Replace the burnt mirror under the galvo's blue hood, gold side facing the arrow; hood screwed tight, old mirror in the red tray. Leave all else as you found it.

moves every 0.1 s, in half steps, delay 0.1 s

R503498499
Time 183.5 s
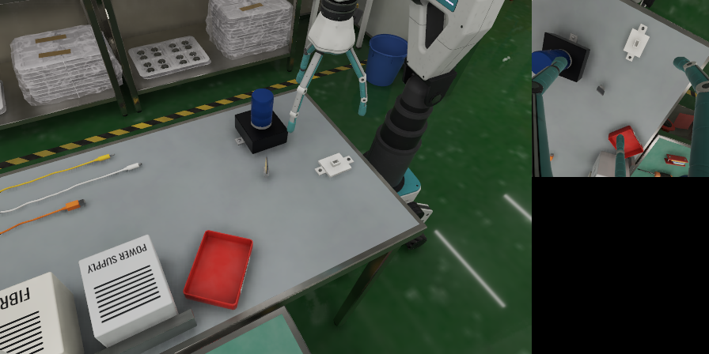C552 R534627402500600500537500407175t500404700i583548700m417548700e515592483

B501504503
B504514511
B508528521
B511542531
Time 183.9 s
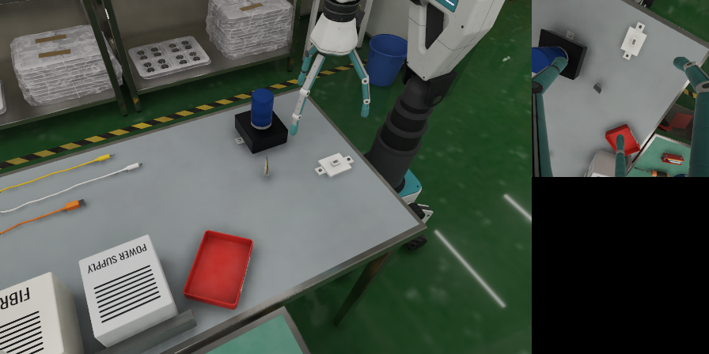C552 R536626395501600499540499408175t500404700i583548700m417548700e516592473

B513553539
B514558543
B515558544
B514555543
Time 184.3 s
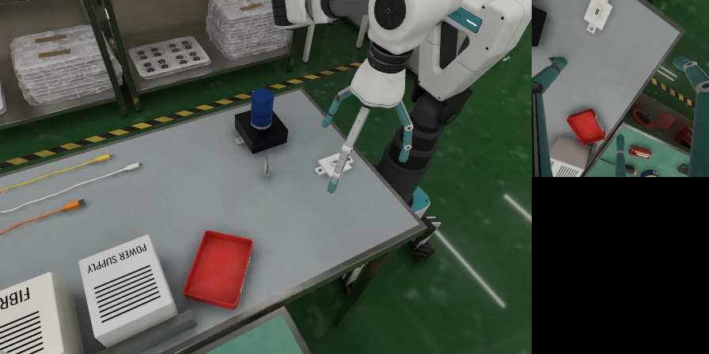C552 R554627356500600500551500414175t500404700i583548700m417548700e523592433

B513549539
B511539532
B508527522
B503513511
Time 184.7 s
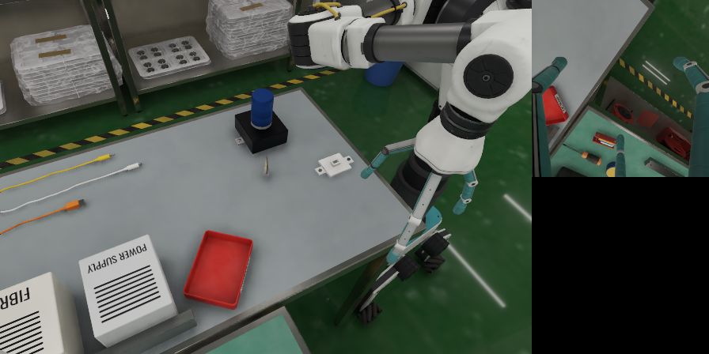C552 R569627331500600501559501419175t500404700i583548700m417548700e529592407

hold
hold
hold
hold
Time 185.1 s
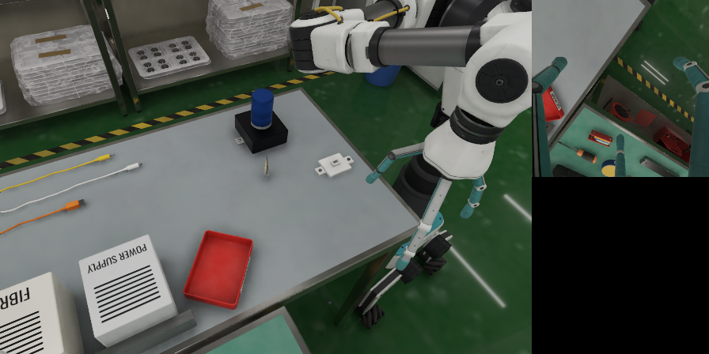C552 R568627332500600500560499420175t500404700i583548700m417548700e529592406

hold
hold
hold
hold
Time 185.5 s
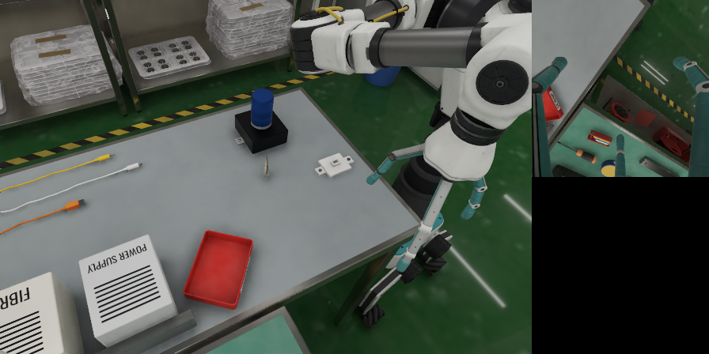C552 R569627331500600500560500420175t500404700i583548700m417548700e530592405

hold
R492500516500510500500t500504500i497498500m503498500e482490521
R481502536500522500500t500509500i492495500m508495500e466474543
R461506565500542500500t500512500i490494500m510494500e442450582
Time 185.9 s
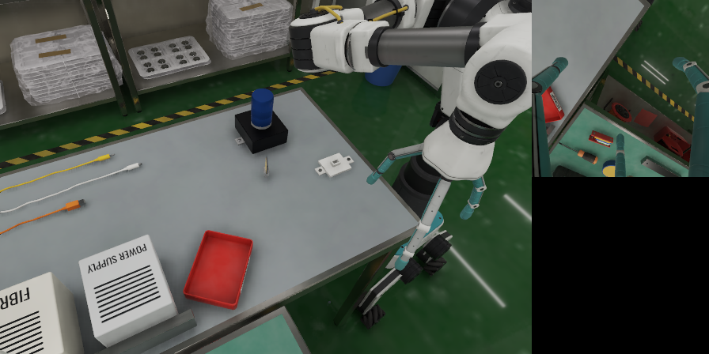C552 R568627333500600500556500417169t500409700i579545700m421545700e528590408

R449508586500558500500t500511500i490495500m510495500e433430610
R441510598500574500500t500511500i490495500m510495500e434412630
R440510602500584500500t500511500i490495500m510495500e447406636
R442510596501588498500t500511500i491494500m509494500e458428627
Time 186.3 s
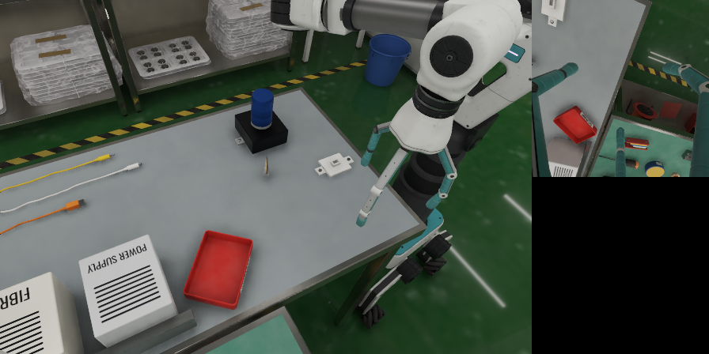C552 R558629349499600499519500402138t500425700i565538700m435538700e517577429

R445510591501590498500t500511500i491494500m509494500
R450510584501590498500t500511500i491494500m509494500
R451508581501590498500t500511500i490495500m510495500
R454506577502590501500t500511500i490495500m510495500
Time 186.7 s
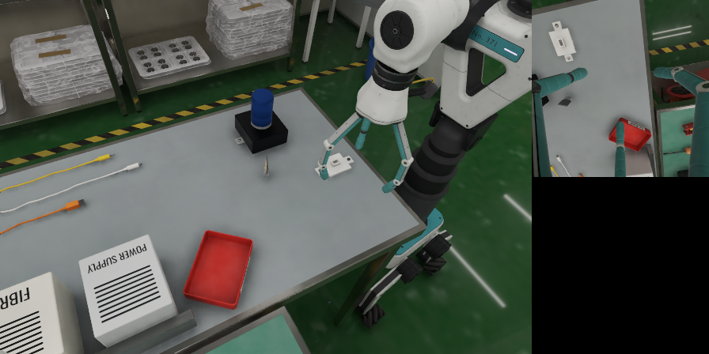C552 R548631364500600499466499406110t500440700i553531700m447531700e511571448

R454508577502590501500t500511500i490494500m510494500
R456508574502590501500t500511500i490494500m510494500
R456508574500590500500t500503500i497498500m503498500e492496592
R458508574500592500500t500510499i488493499m512493499
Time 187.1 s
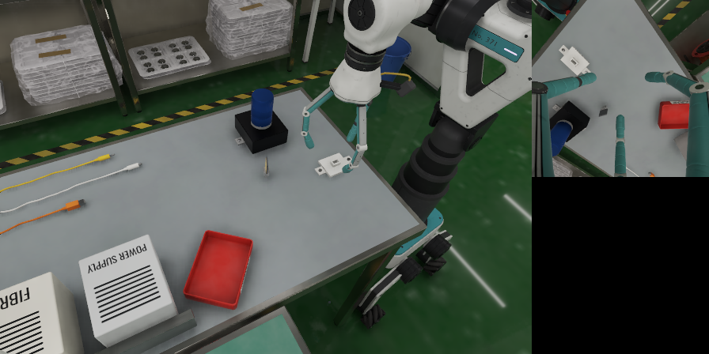C552 R540633378500600500423500437084t500452700i542524700m458524700e509571463

R458506574500592500500t500502500i498499500m502499500
R456506574502590501500t500505499i495497499m505497499
R456508572502590501500t500499500i501501500m499501500
R456508574502590501500
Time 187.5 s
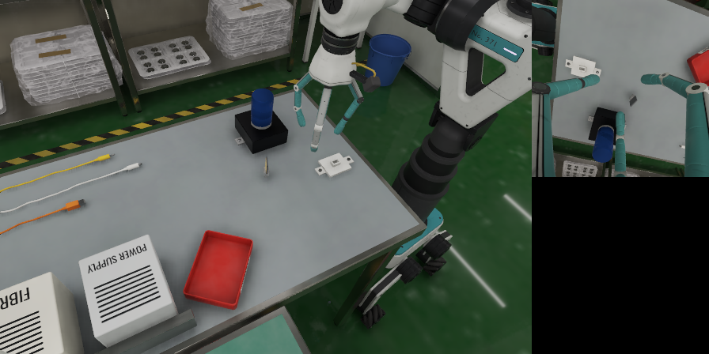C552 R532634390500600500401500486072t500457699i537521699m463521699e509571478

R455508576500590500500e513506591
R454506577500590500500e516510594
R454508579500590500500
R451508581500590500500
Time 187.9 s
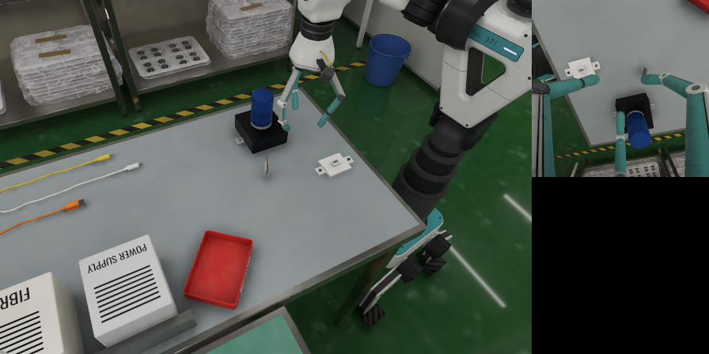C552 R524636404500600500408500539074t500456699i537522699m463522699e512573494

R448508584502590501500
R445510591502590501500
R444510597502590501500
R441510598500584500500
